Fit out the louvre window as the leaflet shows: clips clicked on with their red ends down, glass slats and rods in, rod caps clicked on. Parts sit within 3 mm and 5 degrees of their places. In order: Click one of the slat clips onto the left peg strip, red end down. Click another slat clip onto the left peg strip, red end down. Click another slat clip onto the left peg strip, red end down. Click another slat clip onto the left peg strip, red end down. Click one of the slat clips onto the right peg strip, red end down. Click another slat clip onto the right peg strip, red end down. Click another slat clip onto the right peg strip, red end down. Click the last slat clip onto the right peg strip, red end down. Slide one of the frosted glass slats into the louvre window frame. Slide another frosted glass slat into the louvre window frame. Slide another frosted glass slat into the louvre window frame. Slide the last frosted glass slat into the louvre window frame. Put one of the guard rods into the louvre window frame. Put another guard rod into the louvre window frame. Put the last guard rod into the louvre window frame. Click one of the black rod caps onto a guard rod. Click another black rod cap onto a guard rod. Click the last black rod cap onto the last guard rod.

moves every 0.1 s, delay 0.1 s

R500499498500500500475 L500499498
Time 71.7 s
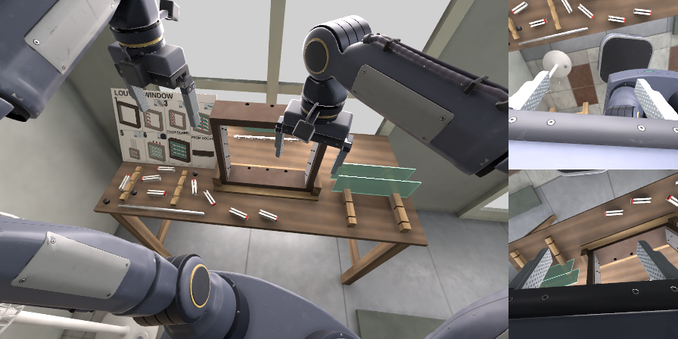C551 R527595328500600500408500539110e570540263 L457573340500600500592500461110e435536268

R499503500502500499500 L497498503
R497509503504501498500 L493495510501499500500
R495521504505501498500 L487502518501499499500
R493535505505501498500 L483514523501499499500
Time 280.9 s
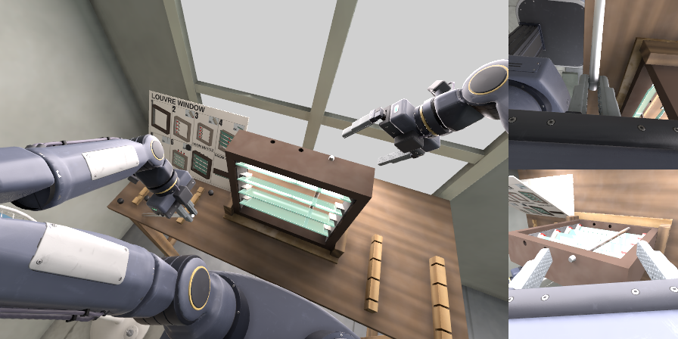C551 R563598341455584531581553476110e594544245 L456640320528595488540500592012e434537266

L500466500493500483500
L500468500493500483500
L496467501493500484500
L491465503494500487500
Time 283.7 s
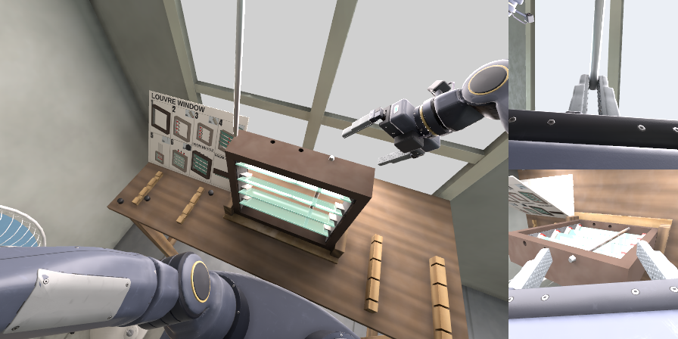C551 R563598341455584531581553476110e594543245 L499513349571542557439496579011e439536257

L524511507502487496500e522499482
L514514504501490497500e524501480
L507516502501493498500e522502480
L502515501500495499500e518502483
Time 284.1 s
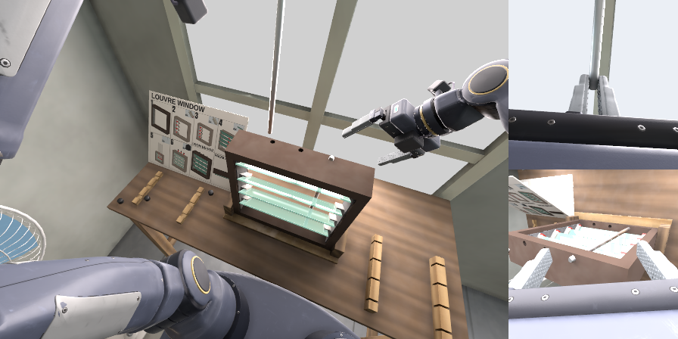C551 R563598341455584531581553476110e594543245 L511516353561535571425499566011e447536250

L499509500e511501490
L499503499500499500500
hold
hold
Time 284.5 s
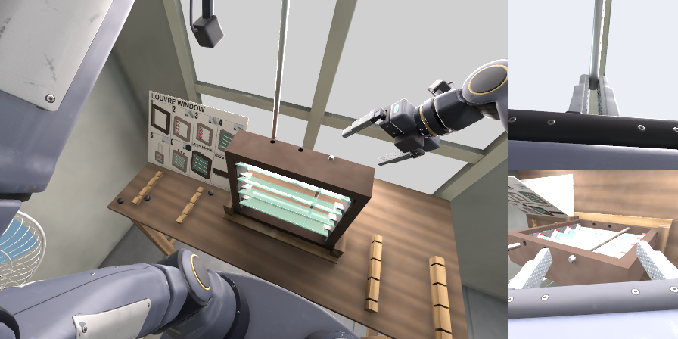C551 R563598341455584531581553476110e594543245 L512521354558534574422500562011e452536246

hold
hold
L498499499
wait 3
L499503499
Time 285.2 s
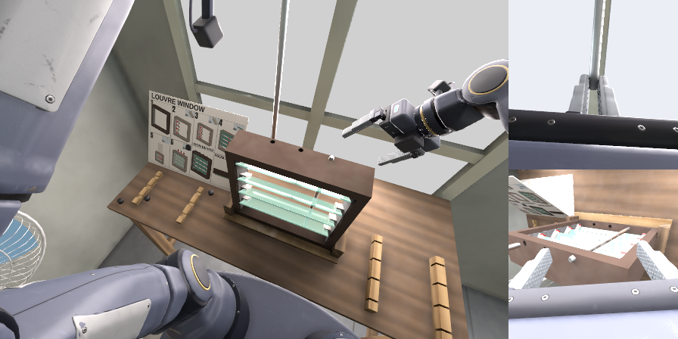C551 R563598341455584531581553476110e594543245 L512521354558534574422500562011e452536246

L498506500
L498506500
L499504499
L499504498
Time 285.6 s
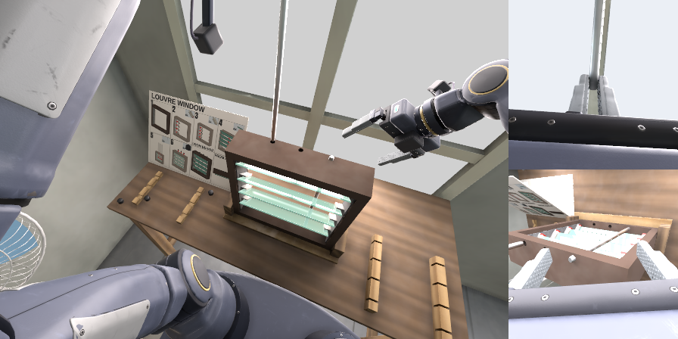C551 R563598341455584531581553476110e594543245 L511523354558534574422500562011e452537245

L499505498
L499506499
L499506499500500500500
hold
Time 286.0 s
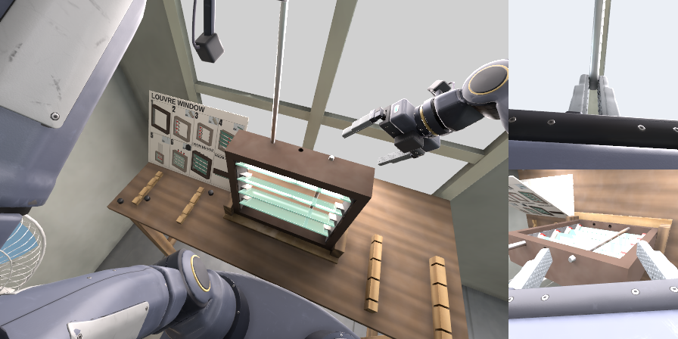C551 R563598341455584531581553476110e594544245 L511526354558535574422500562011e451537244

hold
hold
L499513499
L499527499
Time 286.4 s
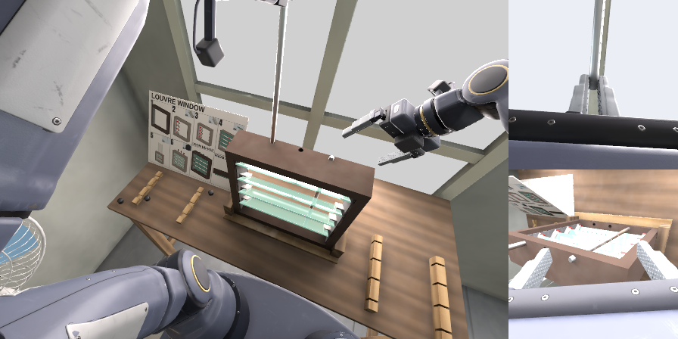C551 R563598341455584531581553476110e594544245 L511526354558535574422500562011e451537244

L499539499
L499548499
L499553498
L499553498
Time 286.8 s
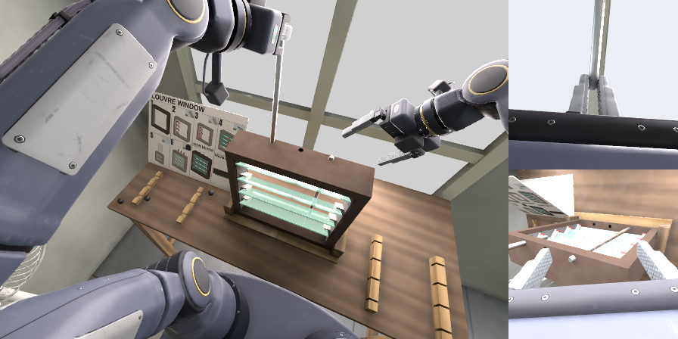C551 R563598341455584531581553476110e594543245 L511543355558534574422500562011e448539240

L499554499
L499554499
L499555498
L499553498
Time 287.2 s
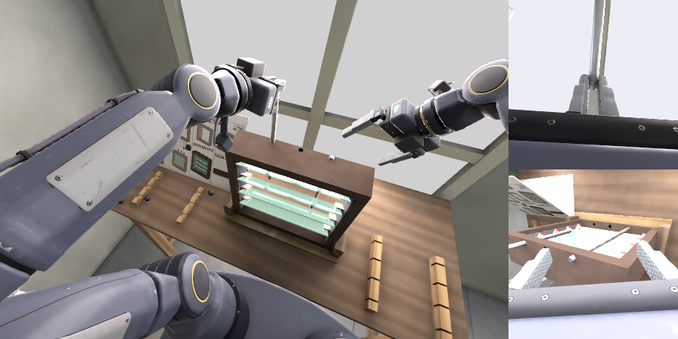C551 R563598341455584531581553476110e594544245 L511567354558534574422500562011e441540242

L499550499
L499547500
L499537499
L499527499
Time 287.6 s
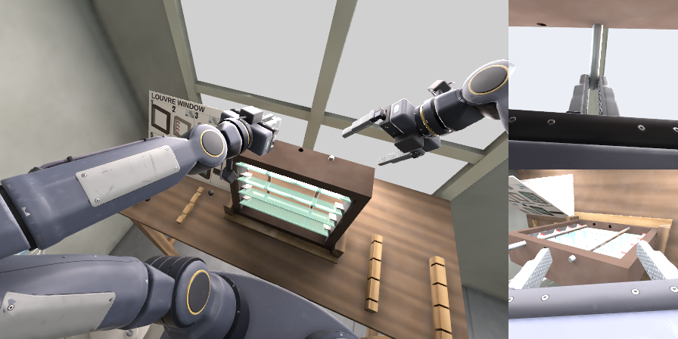C551 R563598341455584531581553476110e594543245 L511590354558534574422500562011e429540257

L499516498
L499509498
L499504498
L499502499
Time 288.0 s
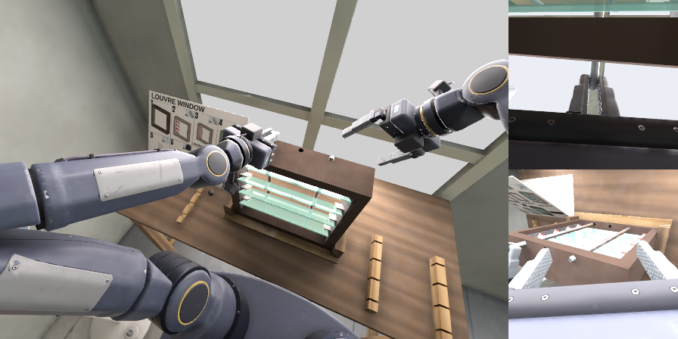C551 R563598341455584531581553476110e594543245 L511598354558534574422500562011e426540265

hold
hold
hold
L499500498
L499501498
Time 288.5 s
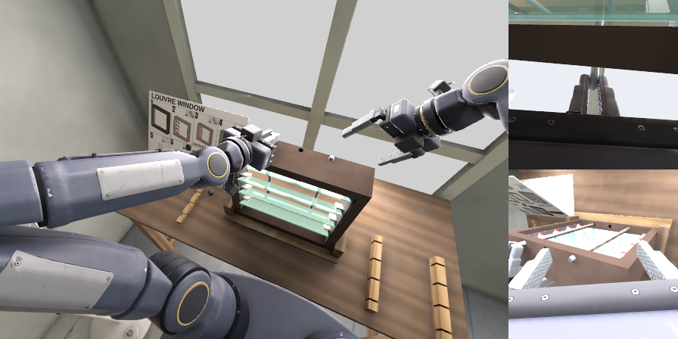C551 R563598341455584531581553476110e594543245 L511599354558535573422500562011e426540266

L499503498
L499503498
L499504498
L499504498
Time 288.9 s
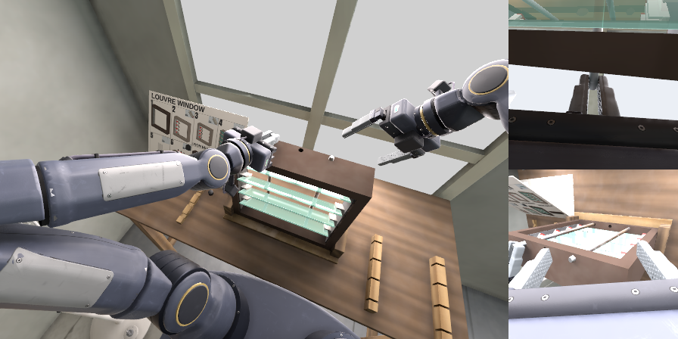C551 R563598341455584531581553476110e594543245 L511600354558534574422500562011e426540267

hold
L499501498
hold
hold
L499500498500500501513
